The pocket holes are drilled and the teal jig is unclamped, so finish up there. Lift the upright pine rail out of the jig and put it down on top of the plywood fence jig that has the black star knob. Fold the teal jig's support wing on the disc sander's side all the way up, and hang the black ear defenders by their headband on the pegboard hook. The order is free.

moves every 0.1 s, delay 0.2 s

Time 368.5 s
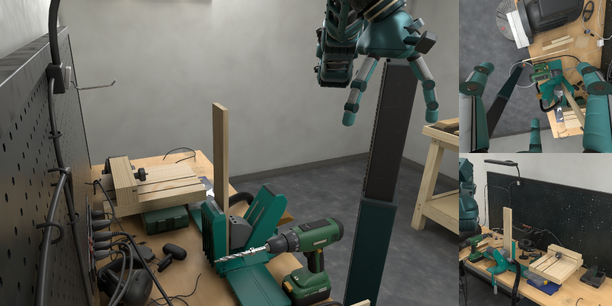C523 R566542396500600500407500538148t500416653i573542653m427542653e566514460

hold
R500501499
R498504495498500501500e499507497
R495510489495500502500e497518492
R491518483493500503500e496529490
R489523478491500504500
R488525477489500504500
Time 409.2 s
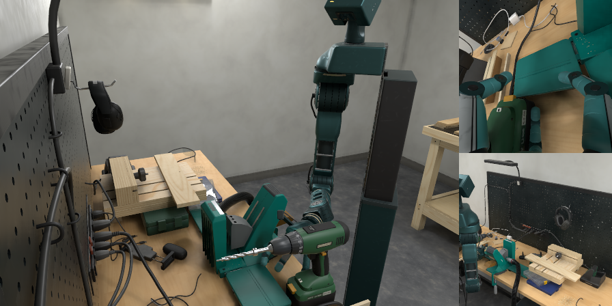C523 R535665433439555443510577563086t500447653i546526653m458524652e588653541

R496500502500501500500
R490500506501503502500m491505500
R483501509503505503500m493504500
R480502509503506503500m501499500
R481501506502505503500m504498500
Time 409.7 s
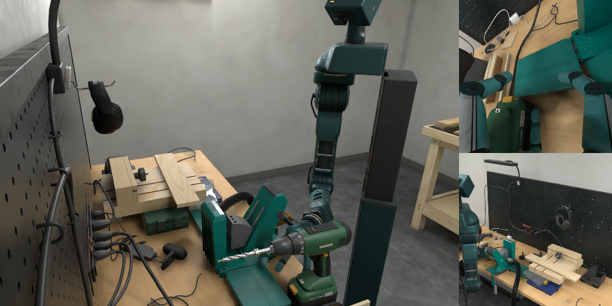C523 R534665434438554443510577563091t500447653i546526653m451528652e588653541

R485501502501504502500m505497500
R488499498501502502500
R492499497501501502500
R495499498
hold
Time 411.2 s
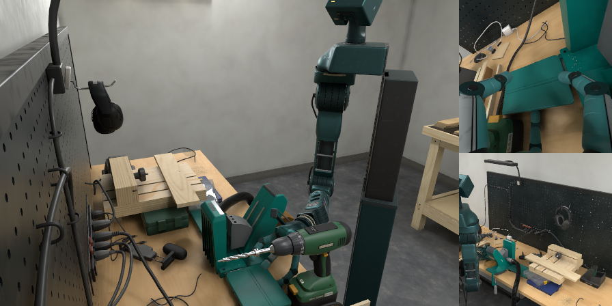C523 R526664436430552451508574567092t500447653i546526653m450529653e587654539

R499490496501501507500m513492500
R499489497501501508500m514492500
R499488497501501508500m515491499
R499487498501501509500m516491499
R499486498501502510500m516491499
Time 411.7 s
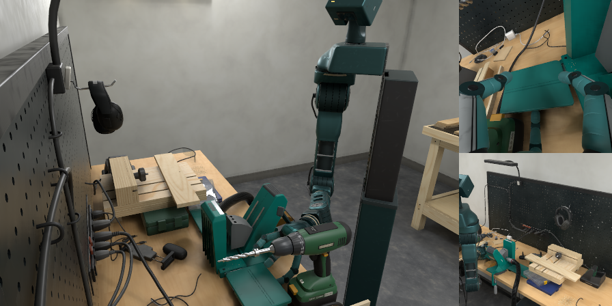C523 R527661436425547453501572570093t500447653i546526653m449529653e587654538

R499485499501502510500m516491499
R499485499502502511500m516490499
R499486500502502511500m516491499
R499486501502502511500m516491499
R498486501501502510500m515491499
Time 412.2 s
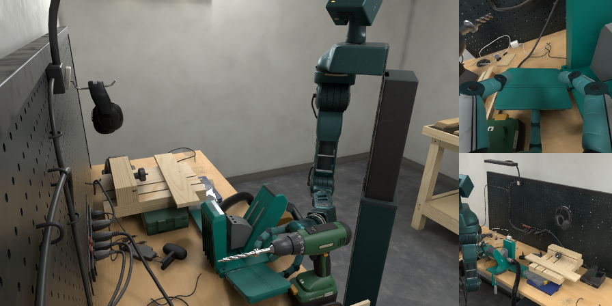C523 R529656436418537456492569572091t500447653i546526653m452528652e587654538

R498486502501502511500
R499486503502502511500
R501487505502502510500m507496500
R501487506502503509500m505497500
R501488506502503509500m504498500
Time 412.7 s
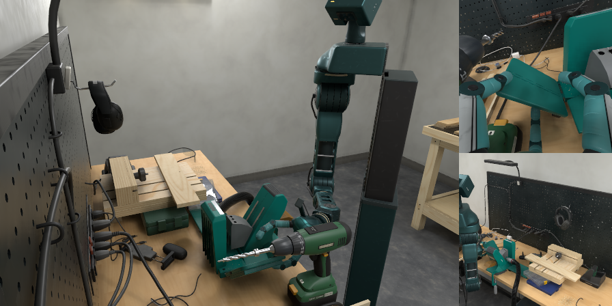C523 R529650436413526459484564575084t500447653i546526653m461523652e587654538

R501489507503503510500m505497500
R501490509504503510500t500497500
R499490511504504508500m509495499
R498490511504505507500
R497491510504507506500
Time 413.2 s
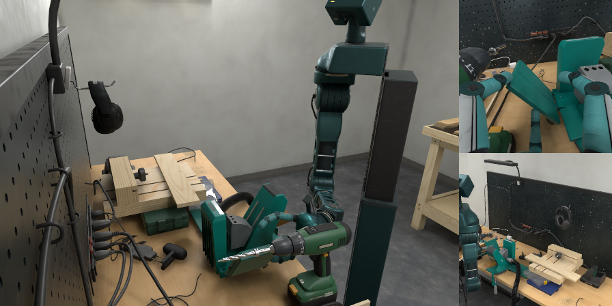C523 R530644439407512464477558578089t500446653i546526653m454526653e587653539

R497493510504507505500t500501500m505497499
R497494510504507504500m503498499
R497496510504507503500
R497497509503506502500m501500500
R498498507502504502500m499500500
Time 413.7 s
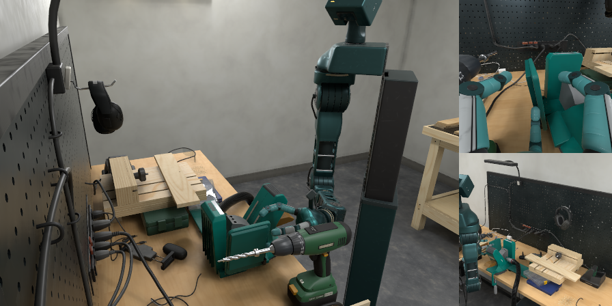C523 R528640445403505475481550584086t500446653i546526653m458524652e587653540

hold
Rm499501500
Rm499501500
Rm498501501
R501500506
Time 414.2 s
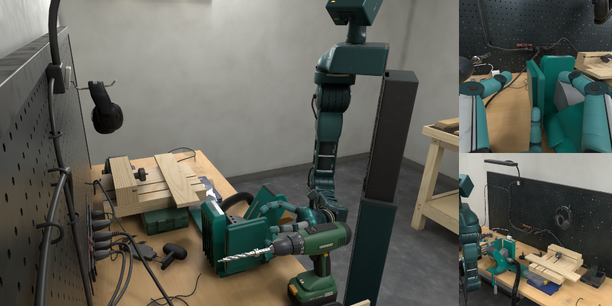C523 R528639446402503480484548586087t500447653i546526653m457525652e587653539

R509498507m497502501
R516491508501501501500
R519476509500502502500
R517462508498502503500
R514452507496503505500
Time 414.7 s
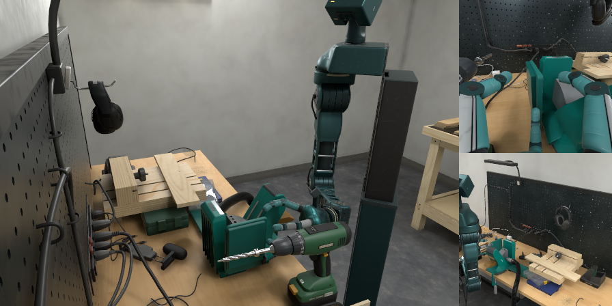C523 R530638447402503481485548586089t500447653i546526653m454526653e587653540

R511451506495503506500
R508455505495501505500
R505463505495500504500
R504474504496500504500
R503484502
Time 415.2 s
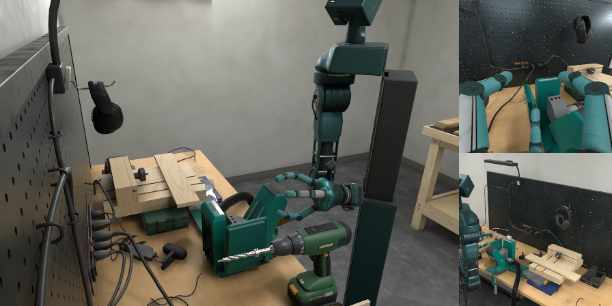C523 R538614452401494485484553583090t500447653i546526653m454527653e587654536

R501493500
hold
hold
R500500501
hold
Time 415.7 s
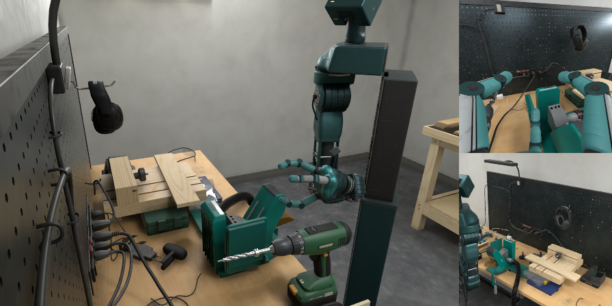C523 R539607453402490485482555581090t500447653i546526653m454527653e587653533

hold
hold
R500500500
hold
hold
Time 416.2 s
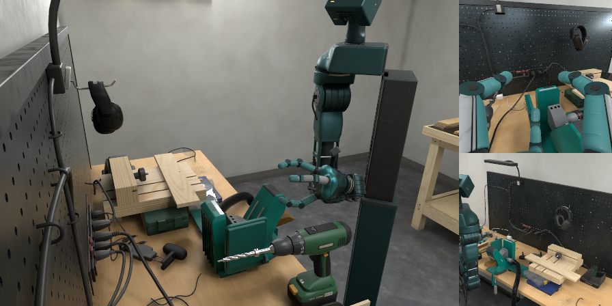C523 R539607453402490485482555581090t500447653i546526653m454527653e587653534

hold
hold
hold
hold
hold
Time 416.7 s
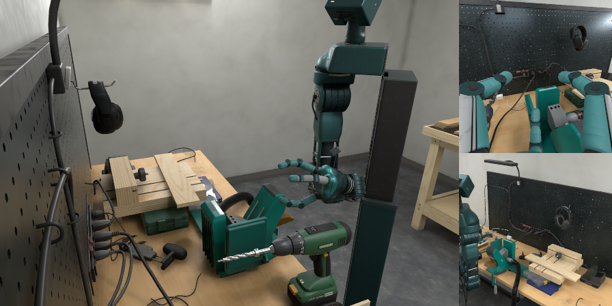C523 R539607453402490485482555581090t500447653i546526653m454527653e587653534

done
